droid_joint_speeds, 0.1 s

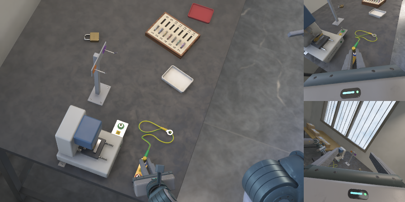R joints 41 21 -9 113 -80 75 -47, 574 -49 501, 9 99 -7, 95 -6 32, 128. L joints -28 3 37 129 -135 65 -34, 383 427 53, 76 -6 -65, -8 -100 -1, 12. Torso joints 825. Camera -175 700 1671, 43 -20 -88, -30 -95 7

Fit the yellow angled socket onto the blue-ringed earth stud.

[0.00, 0.00, 0.00, 0.00, 0.00, 0.00, 0.00, 0.00, 0.01, 0.00, -0.03, -0.07, -0.03, -0.01, -0.03, 1.00, 0.000]
